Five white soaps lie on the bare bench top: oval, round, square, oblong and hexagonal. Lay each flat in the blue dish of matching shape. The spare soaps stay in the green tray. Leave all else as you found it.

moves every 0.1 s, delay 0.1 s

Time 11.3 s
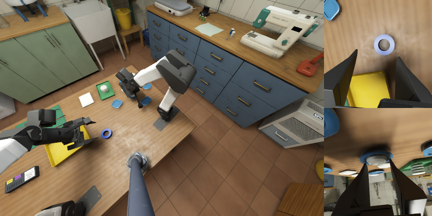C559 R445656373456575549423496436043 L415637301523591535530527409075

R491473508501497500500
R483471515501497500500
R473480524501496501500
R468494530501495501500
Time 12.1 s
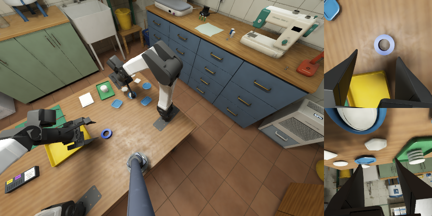C559 R431650387451575545430497429063 L415637301523591535530527409075

R497508502
hold
hold
hold
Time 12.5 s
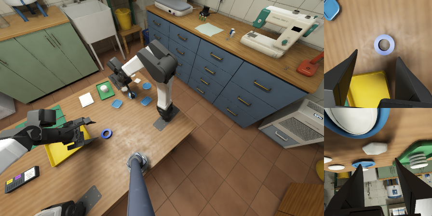C559 R429652388451574546430497429063 L415637301523591535530527409075

R500507499499501499500
R499511499499502500500
R500514499
R500514498
R500512498500501499500
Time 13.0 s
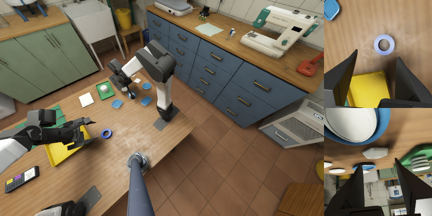C559 R429655388451574546429496430063 L415637301523591535530527409075

R500509499
R500506499
R500505499
R501504499
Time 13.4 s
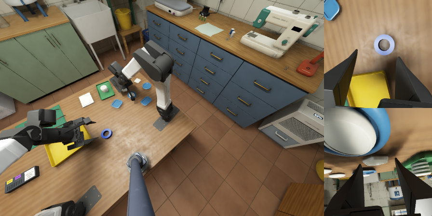C559 R429658387452575546428497431063 L415637301523591535530527409075

R501504500
hold
hold
hold
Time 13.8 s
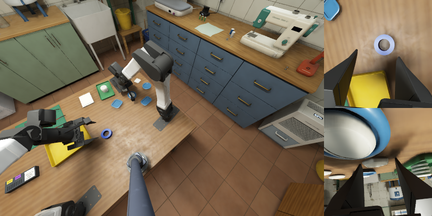C559 R429659387452575546428497431063 L415637301523591535530527409075

R501502500500500500478
hold
hold
R500502499500500500494
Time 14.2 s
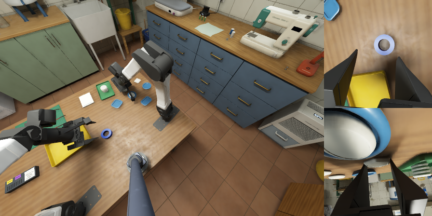C559 R429659387452575546428497431044 L415637301523591535530527409075

hold
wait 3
R501494501
R501485503
R499473507
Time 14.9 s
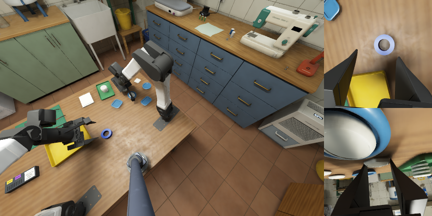C559 R429659388452575546428497431044 L415637301523591535530527409075

R496464515501501501500
R493465525501502501500
R491473534501503501500
R489487541500504501500
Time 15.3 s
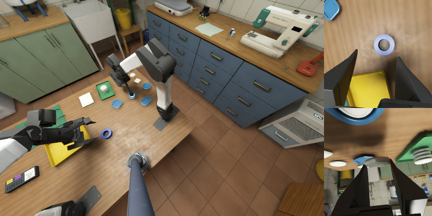C559 R428648393453575547427497432044 L415637301523591535530527409075

R490500542500504501500
R493511535500504500500
R495515525
R496514515500501500500
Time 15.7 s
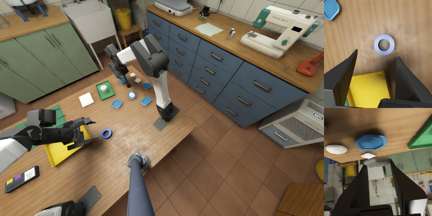C559 R425646408455574550423497436044 L415637301523591535530527409075

R499511508500501500500
R499506504
hold
hold
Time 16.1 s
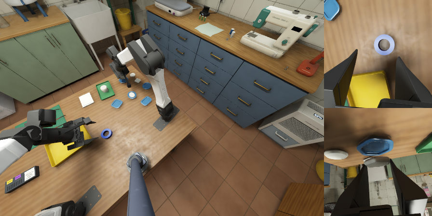C559 R424650412456575550422497437044 L415637301523591535530527409075

hold
R500506501
R500510501
R501513501499501500500
R501512501
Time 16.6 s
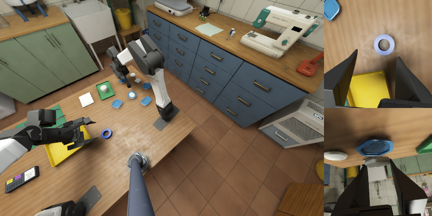C559 R424652412456574550422497437044 L415637301523591535530527409075

R500510502500501501500
R500508501
R500506501
hold
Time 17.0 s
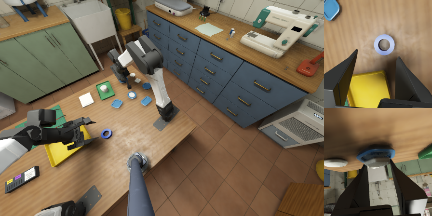C559 R424655412456574551422496438044 L415637301523591535530527409075

R501503501
hold
hold
R501503500500501500510
R501503501500501500506
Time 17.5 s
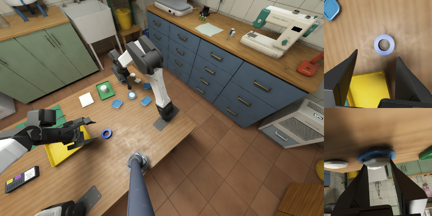C559 R424656412456574551422496438045 L415637301523591535530527409075

R502503502
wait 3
R501493501500499500500
R503483503500499500513
R508473508500497500500
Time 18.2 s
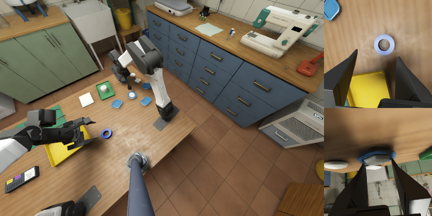C559 R424655412456574551422496437050 L415637301523591535530527409075

R515468515501495500500
R524477524501493500500
R530492529500491500500
R529507526500492500500
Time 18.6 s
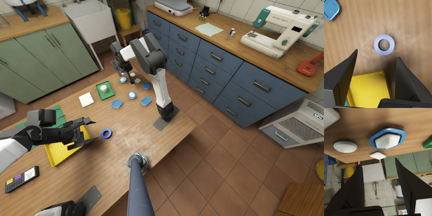C559 R430647417454575548426497433063 L415637301523591535530527409075

R522516521500493500500
R514518512
R508516505499498500500
R504511501
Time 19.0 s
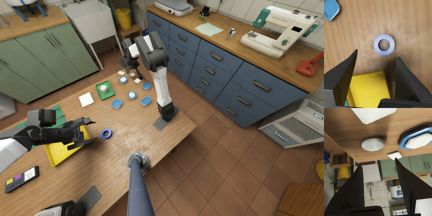C559 R439650426450575544432498426063 L415637301523591535530527409075

hold
hold
hold
R500507499
R499512498499499500500
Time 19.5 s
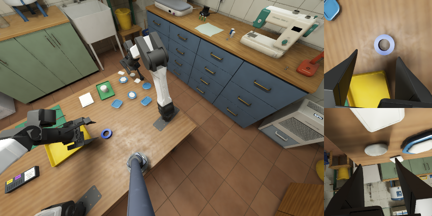C559 R440652426450575543433497426063 L415637301523591535530527409075

R500515499
R500514499500499500500
R499512499
R499509499
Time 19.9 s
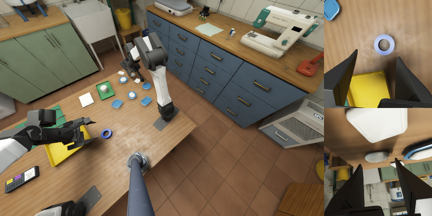C559 R440657426449575542433497426063 L415637301523591535530527409075

R499506499
R499505498
hold
hold
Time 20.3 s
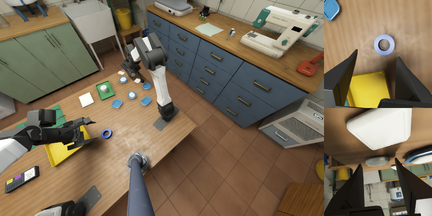C559 R439658426449575543433497426063 L415637301523591535530527409075

R499504499
hold
hold
hold
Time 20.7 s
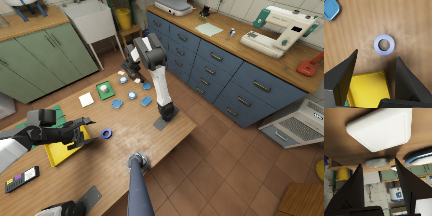C559 R439659426449575543433497425063 L415637301523591535530527409075

R499503499499499499478
hold
hold
R499502498499500500494
hold
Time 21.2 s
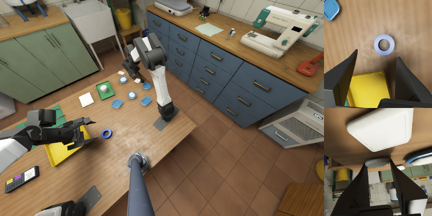C559 R439659426449575542434497425044 L415637301523591535530527409075

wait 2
R499503498500499500500
hold
R500503498
hold
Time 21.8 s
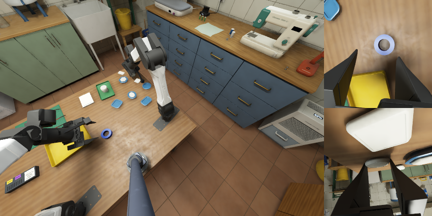C559 R439659426449575543433497425044 L415637301523591535530527409075

R499498497
R500489499500499500500
R505477496
R511465490501500501500
R521461481
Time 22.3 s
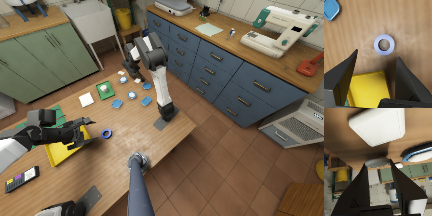C559 R441655424450576541434497425044 L415637301523591535530527409075

R530467472
R536479464
R539491460
R540500458498500500500
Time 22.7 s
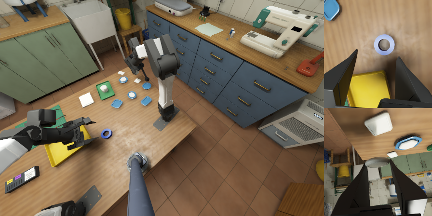C559 R453643414449574544433498426044 L415637301523591535530527409075

R539506459
R533510465500500500500
R525513473
R517514482
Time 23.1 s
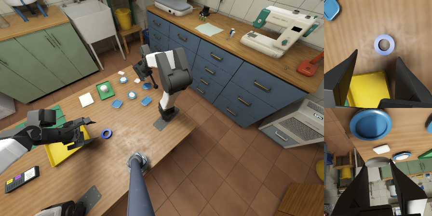C559 R468646398450575543433497426044 L415637301523591535530527409075

R509512491
R504508496501500501500
hold
R500500500
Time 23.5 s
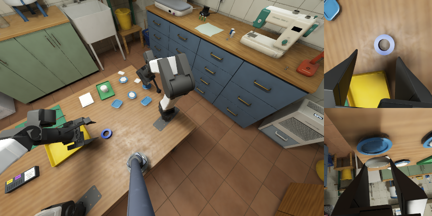C559 R471650395450575543433497426044 L415637301523591535530527409075

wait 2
R499504500500500500500
R499509500500500499500
R500512500
R499511500500500499500
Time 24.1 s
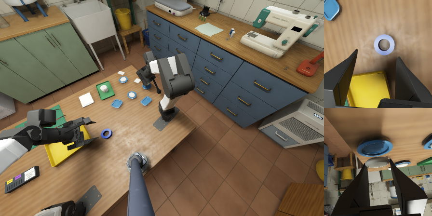C559 R471651395450575543433497426044 L415637301523591535530527409075

R499509501
R499507501
R500505500
hold
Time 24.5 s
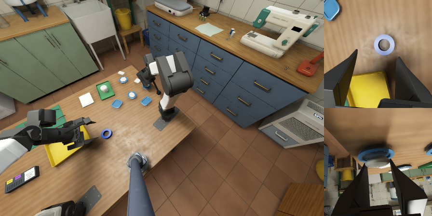C559 R470655395450575543433498426044 L415637301523591535530527409075

R500502500
hold
R500502500
R500502500
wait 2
R500502500499501500510
R500502500499501500506
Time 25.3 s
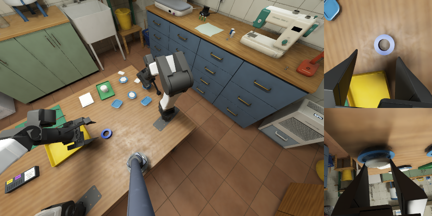C559 R470655395450575543433498426044 L415637301523591535530527409075

hold
hold
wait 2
R500493501501500500500
R498486501501499500510
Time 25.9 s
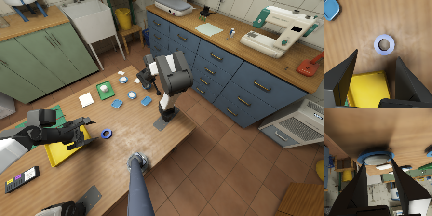C559 R470656395451576543432497426050 L415637301523591535530527409075

R492477503500497500500
R486472509500495500500
R477475516501492501500
R471485521500490501500
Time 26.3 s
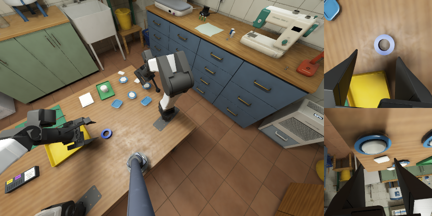C559 R468648396449576541435497424060 L415637301523591535530527409075

R468499523500489500500
R468508524501489500500
R474515518501490500500
R480517514500493500500
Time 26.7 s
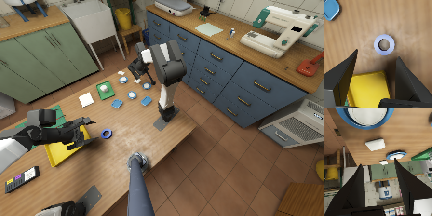C559 R455647407443575534447498415060 L415637301523591535530527409075

R488515507500496500500
R494512503
R497506501500499501500
R498504500
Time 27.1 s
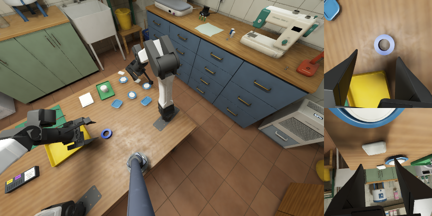C559 R451652409442575531451498413060 L415637301523591535530527409075

hold
hold
R500506499
R501510500500500499500
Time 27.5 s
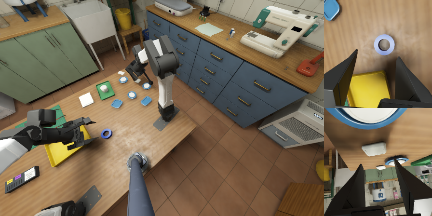C559 R451652409441575531451498413060 L415637301523591535530527409075

R501514499499501499500
R502514501
R500512499
R500509500
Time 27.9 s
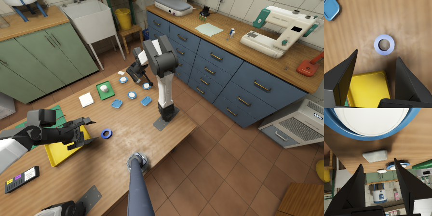C559 R452656409442575531450498413060 L415637301523591535530527409075

R501506500
R501505500
hold
hold
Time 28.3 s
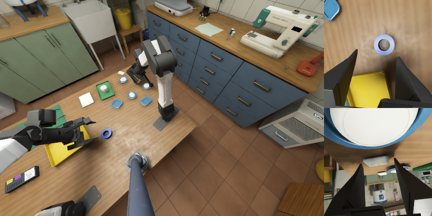C559 R452658410442575531450498413060 L415637301523591535530527409075

hold
R501503500500500499478
hold
hold
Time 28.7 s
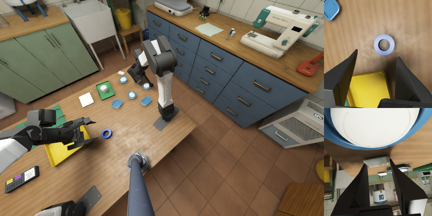C559 R451658409442575531450498413042 L415637301523591535530527409075

R501503500500501500494
R501503500
hold
R501503498499500499500
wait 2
R500493498500500500500
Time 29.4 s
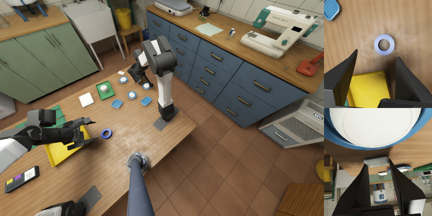C559 R451658410442575532450498413041 L415637301523591535530527409075

R496482494
R490470485500499500500
R483463475
R478467463501498500500
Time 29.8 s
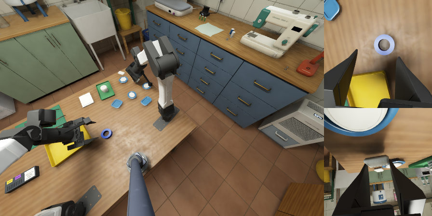C559 R449651405442576530451497413041 L415637301523591535530527409075

R476476455
R475486450500499500500
R475492447499499500500
R474497446499498499500
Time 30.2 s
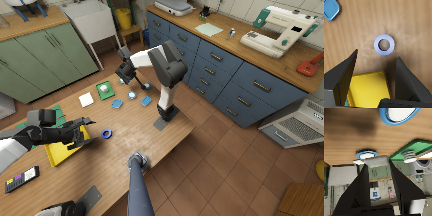C559 R437642384441575529453497412041 L415637301523591535530527409075

R474500448500498500500
R475506448
R476511451500499499500
R480513459
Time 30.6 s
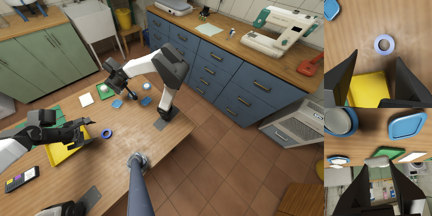C559 R426644364440576527455497411041 L415637301523591535530527409075

R483515468
R490514480501499500500
R495512489
R498508495
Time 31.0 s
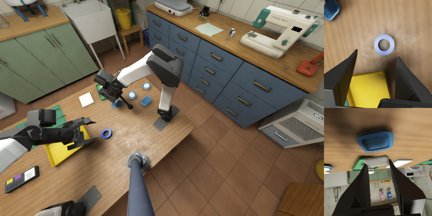C559 R422649355440576527457497410041 L415637301523591535530527409075

hold
hold
hold
R500505500499501500500
R500509501
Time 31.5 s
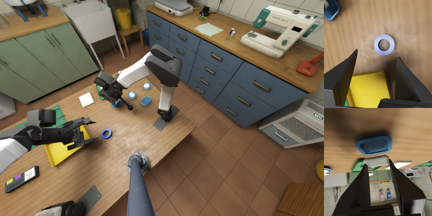C559 R422650354440576526456497410041 L415637301523591535530527409075

R500512500499500499500
R500512500
R500510500
R500508501
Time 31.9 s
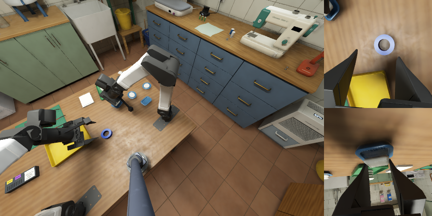C559 R422655354441577526456497410041 L415637301523591535530527409075

R499505501
R499504500
hold
hold
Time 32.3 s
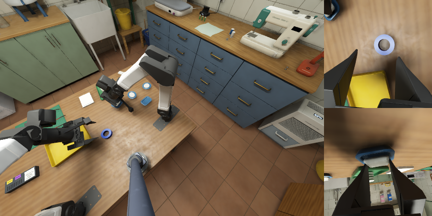C559 R422656355441576526456497410041 L415637301523591535530527409075

hold
R500502500499500500510
R500502500499500500506
hold
hold
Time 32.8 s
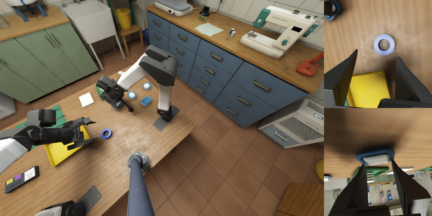C559 R422656355441577526456496410047 L415637301523591535530527409075

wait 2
R499492502500499500500
R499482507500499500503
R497474521500499499500
R495472536499499499500
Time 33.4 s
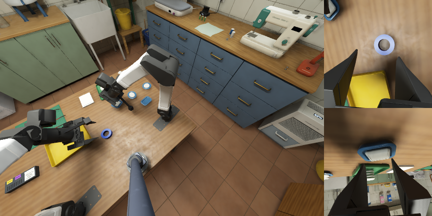C559 R422652357442577525457497410050 L415637301523591535530527409075

R494476549499500498500
R495484556499500497500
R496493559498499497500
R497497560498499497500
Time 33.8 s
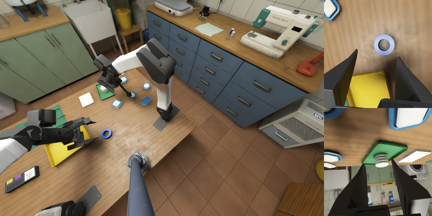C559 R419644376444579525457498410050 L415637301523591535530527409075

R497501561498499496500
R497503560498500496500
R497507560498500497500
R498509559498500497500
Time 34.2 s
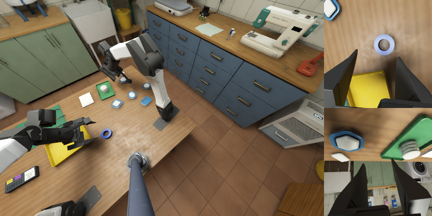C559 R418644401447582523458498409050 L415637301523591535530527409075

R498512558498499496500
R498515555498499496500
R498517546
R499518535498500498500
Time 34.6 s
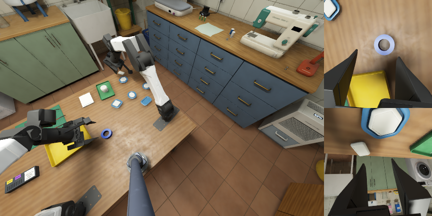C559 R416647424450584522458498409050 L415637301523591535530527409075

R500516522
R500513513
R500509506
hold
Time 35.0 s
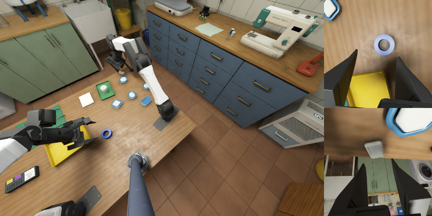C559 R416653432451584521458498409050 L415637301523591535530527409075

hold
hold
R501507500
R501512500
R502515499
